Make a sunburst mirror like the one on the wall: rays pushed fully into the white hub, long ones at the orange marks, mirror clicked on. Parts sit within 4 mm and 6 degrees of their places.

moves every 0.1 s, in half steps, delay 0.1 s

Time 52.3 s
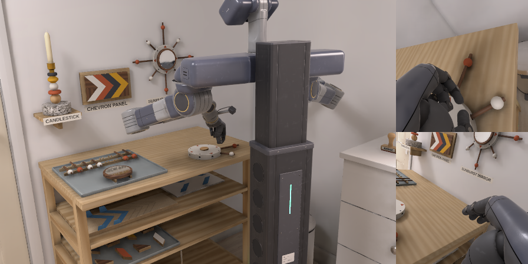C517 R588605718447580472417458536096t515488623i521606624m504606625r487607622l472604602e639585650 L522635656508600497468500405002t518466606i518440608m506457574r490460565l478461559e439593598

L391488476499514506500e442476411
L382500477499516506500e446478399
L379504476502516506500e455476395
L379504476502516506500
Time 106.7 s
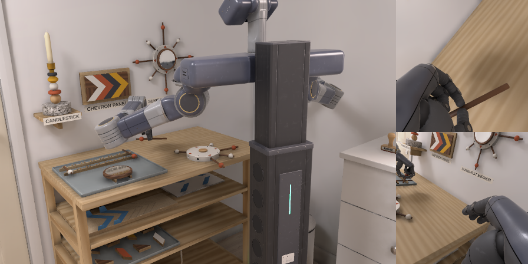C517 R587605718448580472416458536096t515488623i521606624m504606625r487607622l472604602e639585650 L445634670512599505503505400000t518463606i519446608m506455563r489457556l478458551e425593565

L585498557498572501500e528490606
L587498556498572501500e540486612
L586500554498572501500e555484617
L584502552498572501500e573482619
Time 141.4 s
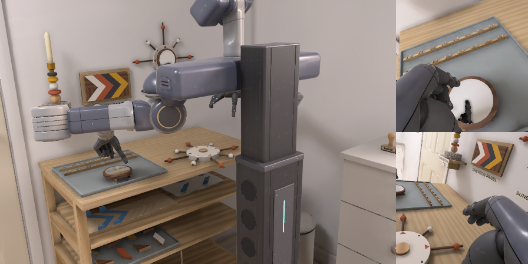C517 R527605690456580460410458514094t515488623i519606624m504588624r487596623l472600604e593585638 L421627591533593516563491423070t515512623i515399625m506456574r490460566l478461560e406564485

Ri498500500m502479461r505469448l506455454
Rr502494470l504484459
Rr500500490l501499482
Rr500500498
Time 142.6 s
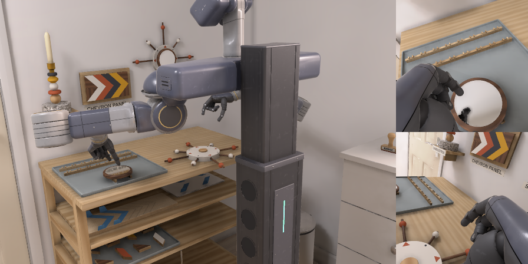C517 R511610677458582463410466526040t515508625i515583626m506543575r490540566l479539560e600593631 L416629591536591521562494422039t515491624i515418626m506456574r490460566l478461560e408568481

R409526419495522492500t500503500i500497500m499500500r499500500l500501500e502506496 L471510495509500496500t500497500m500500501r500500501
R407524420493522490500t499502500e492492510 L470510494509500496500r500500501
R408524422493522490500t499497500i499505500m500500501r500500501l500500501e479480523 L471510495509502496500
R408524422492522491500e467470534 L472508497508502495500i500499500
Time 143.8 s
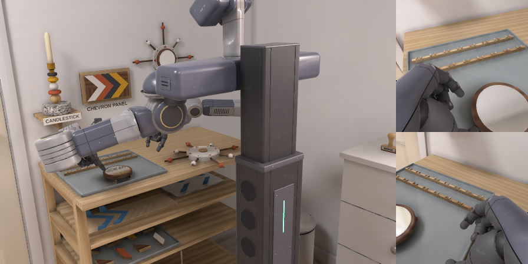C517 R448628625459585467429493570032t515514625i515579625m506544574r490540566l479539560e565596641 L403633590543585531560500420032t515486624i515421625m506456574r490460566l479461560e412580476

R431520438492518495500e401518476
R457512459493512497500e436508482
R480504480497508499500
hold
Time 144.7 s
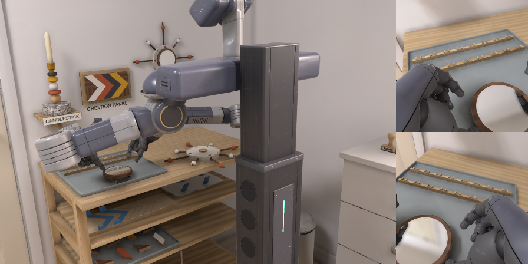C517 R432633612458585469440500580032t515514625i515579625m506544574r490540566l479539560e542601636 L403633590543585531560500420032t515486624i515421625m506456574r490460566l479461560e412580476

R502512499 L506512501
R501526497 L507526503
R498536497500498500500 L507536503
R497538495 L507536503501498502500e501518509
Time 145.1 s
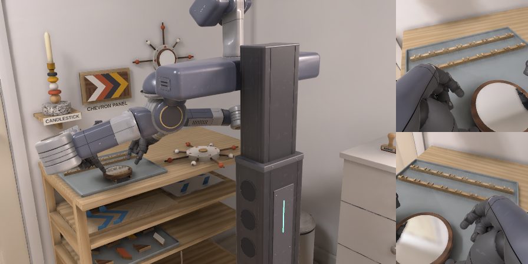C517 R432636611458585469440500580032t515514625i515579625m506544574r490540566l479539560e543602635 L403636590543585531560500420032t515486624i515421625m506456574r490460566l479461560e412582476

R497532495 L507530503e500512507
R499518496 L508520502e499506506
R499508496 L509508503
R494500494 L512500507
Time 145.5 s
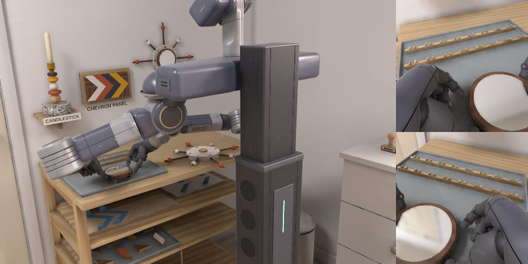C517 R430643610458585468440500580032t515514625i515579625m506544574r490540566l479539560e542605633 L404643591542585532560500420032t515486624i515421625m506456574r490460566l479461560e412585477

R490498492 L513498508
R489498490 L514498507
R492498491e487494499 L514498507
R496498493499500503500e491494501 L512498507
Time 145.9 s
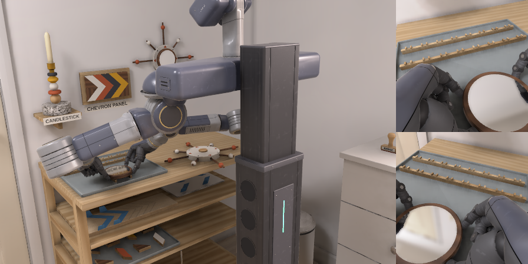C517 R428644609458585468440500580033t514514624i515580625m506544574r490540566l479539560e540606632 L406644592542585532560500420033t514486624i515420625m506456574r490460566l479461560e411585479

R497496492t503501500e496498501 L510498505
R500492493 L509494503
R500486493t505502500i502498500 L509486503t504498500i501502500
R500476493i502497500 L509476503
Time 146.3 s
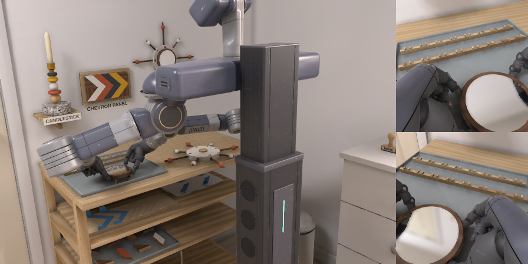C517 R428643609458585469440500580034t512513624i514581625m506544574r490540566l479539560e539605632 L407643593541585532561500421034t512487624i514419625m506456574r490460566l479461560e411584479

R500466493t504503500 L511468502t505498500
R498462494t502508500i501492500m500500498r500500498l500500498 L511464502t503497500i501503500
R497468492t502512499i501488499m500500497r500500497 L509468503t503492500i502508500m500500498r500500498l500500499e495484503
R499478491t503513499i502488499m500500497r500500497l501500497 L509476503t503488499i502512499m500500497r500500497l500500497e495486503
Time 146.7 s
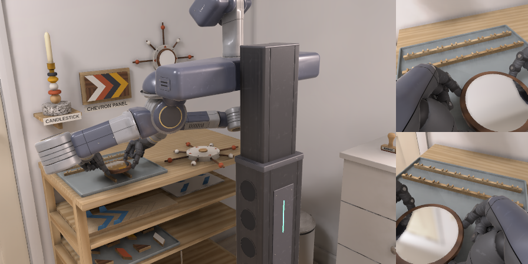C517 R428637609457585469440500580033t513514624i514580625m506544574r490540566l479539559e539603633 L407638593541585532561500421034t513487624i514419625m506456574r490460566l479461560e411582478

R500486493t504509499i502491499m500500497r500500497 L509486503t503488499i502513499m500500497r500500497l501500497e496492505
Rt504506500i502494500m500500497r500500497l501501498 Lt504491499i502509499m500500497r500500497
Rt505504500i502496500m500500497r500500497l500500498 Lt504495500i501506500m500500497r500500497l501499497
Rt505503500i502497500m500500497r500501498l500500498 Lt504496500i501504500m500500497r500500497
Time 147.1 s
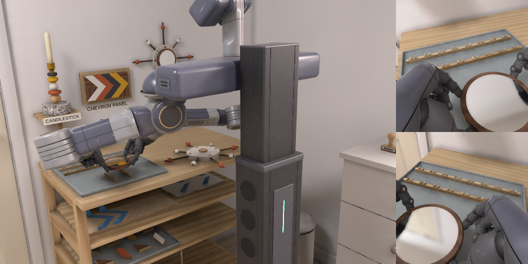C517 R428635609458585469440500580031t511515624i514579625m506544570r490540562l479540556e538601634 L406635593541585532561500421030t512484624i514422625m506456571r490460563l479461557e410579478

Rt504502500i501498500l500500499 Lt504498500i501503500m500500497l500499498
R500496493t504501500i501498500m500500501r500501501 L512496504t504499500i501502500r500499499
R504494495i501499500m500500502l500500501 L514494507i501501500m500500501r500499501l500500501
R513492501m500500503r500500502l500500502 L522492512t505499500m500500502l500500502
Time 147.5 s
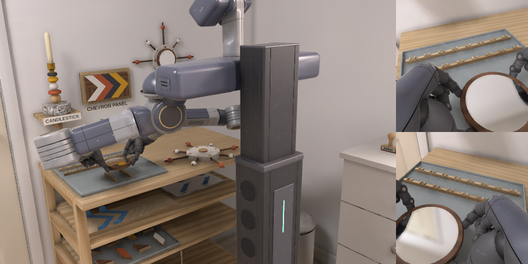C517 R428635609458585468440500580033t512514624i514580625m506544567r490541560l479540555e538601634 L407635593541585532561500421032t511486624i514420625m506456567r490460560l479460554e410579478

R528492513t505503500i501497500r500500502e527496511 L539492523i501501500m500500503r499500502l500500502
R548496526t505505500i501495500r500500501e549498516 L558496534r500500502l500500502
R565496537i501494500m500500499r500500499l501500499e569504514 L576498546m500500502r500500502
R574498544i501495500m500500498r500500498e584504512 L586498554t504498501i501503500
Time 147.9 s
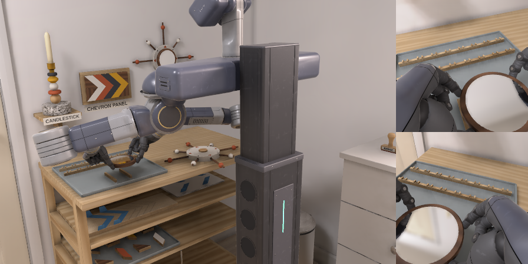C517 R434634613457585469440500580032t512515624i514580625m506544570r490541562l478540556e545601636 L413634597542585532561500421033t512486624i514420625m506456570r490459562l479460556e408578482

R579498548t505503500i502497500e591502507 L590496558t505497500r499500500
R582498549i501498500e593498504 L593496559i502504500m500500499r500500499l500500499
R583498546t505502500r499500500e594494498 L593496559t505497500r500500498
R583498546i501498500m500500501r500500501l500500501e593488492 L592498557i501503500
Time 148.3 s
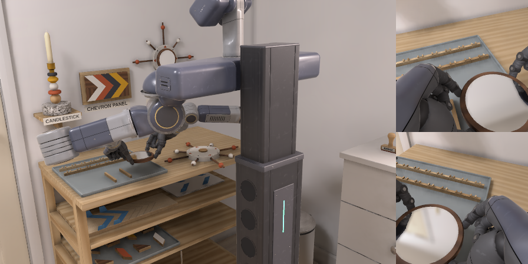C517 R451634625457585469440500580032t512514624i514580625m506544568r490541561l479540555e565602638 L430634609541585532561500420032t512485624i514420625m506456571r490459563l479460557e405583495

R581498547m500500502r500500502e591484489 L592498557
R581498547e587480484 L592498557t505498500
R581498547t504503500i501497500e582476480 L592498557i501502500
R581498547i501496500r500500499e578470477 L592496557r500500501
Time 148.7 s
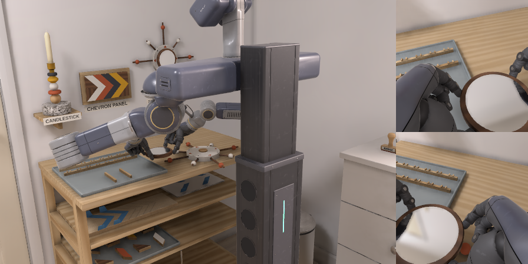C517 R469634637457585469440500580032t512514624i514580625m506544570r490541562l479540556e586598635 L448634621541585532561500420032t512486624i514420625m506456570r490459562l478460556e406592513

R581498547t505504500m500500499l500500499 L592498557l501500501
R579498548 L591498555t505497501i501503500e536516599
R579498548t505503500 L591498555e541510595
R578498547t505502501i502497500 L589496556m500500499r500500499l500500499e547504594
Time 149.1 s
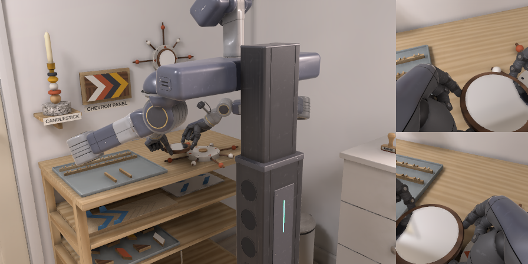C517 R487634649457585469440500580032t512515624i513580625m506544569r490541561l478540555e603592629 L466634633541585532560500420033t512486624i514420625m506456570r490459563l479460557e412596533

R577498545 L588496555t505497500e552502590
R573498543l501500501 L584496552e554500582
R562498536i501497500r500500501 L574498544i501502500e551498567
R547502524t505503500 L558500534t505498500m500500501e543496551
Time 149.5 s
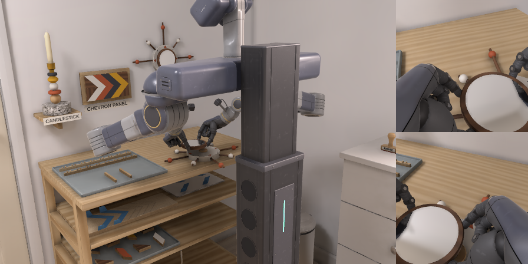C517 R505634661457585469440500580032t512514624i514580625m506544569r490541561l479540556e614588621 L484634645541585532560500420032t512486624i514420625m506456569r490459562l479460556e422597552

R527510511i501496500 L538508521r500500501l500500501
R511516502r500500499l500500499 L521516510
R499522496i501497500 L512522504t505497500i501503500
R495522492 L507520500t505496500r500500499l501500500
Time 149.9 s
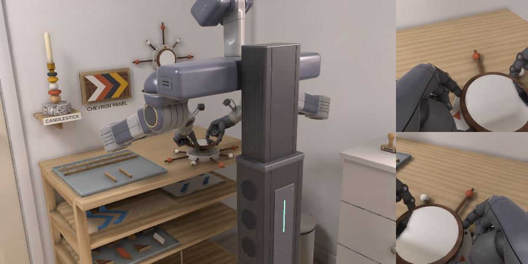C517 R513636666457585468440500580032t512515624i514580625m506544569r490541562l479540556e616590618 L492636650541585532561500420033t512486624i514420625m506456570r490460562l478460556e429597559

R495514492 L506512498m500500499l501500499
R495506492r499500501l500500501 L507506500
Rt504502500i501498500m500500501 Lt505497500
Rr500500501 Lt505498500
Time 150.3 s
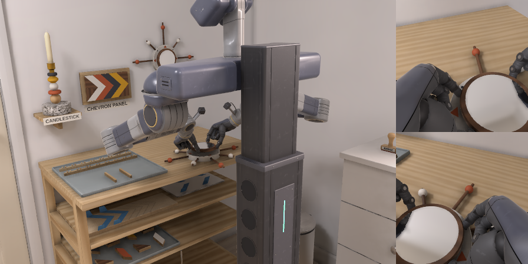C517 R513640666457585468440500580032t512514624i514580625m506544569r490541561l479540556e616592617 L492639650541585532561500420032t512485624i514420625m506456569r490460562l479460556e430599558

Rt505502500 Li501502500
Rt505504500i502496500 Lm500500501l500500501
Rm500500499r500500499l500500499 L503498498i501503500r500500501
R492500488m500500498 L502498496t505496500i501504500r500499500
R491502487i501496500r500501498 L502500496m500500499l500500499
R491504487 L504502495
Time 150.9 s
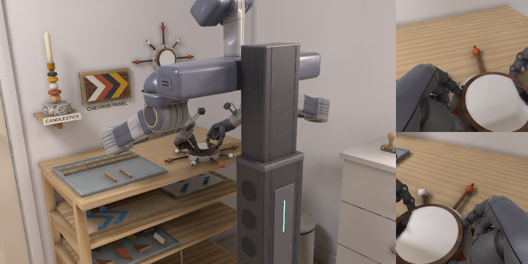C517 R513640666457585469440500580032t512515624i514580625m506544569r490541562l478540556e616592617 L492640650541585532561500420032t512486624i514420625m506456570r490459562l479460556e429599558

R492504488 L505504497t505497500i501503500
R493504490t505503500 L504504499i501502500
R495504492i501497500r500500501 L504504499t505498500m500500501l500500501
Rm500500501l501500500 Lr500500501
